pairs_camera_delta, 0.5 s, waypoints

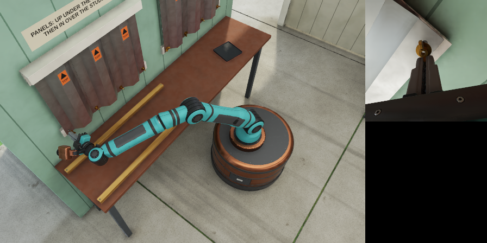R -610 71 1592, -78 -50 38, -36 85 38, 3. Base. Camera 2289, -3 -57 -82

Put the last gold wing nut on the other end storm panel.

position x=-10 y=-9 z=+8 grip=-2 | base forward=+0 left=+0 turn_left=+0.0
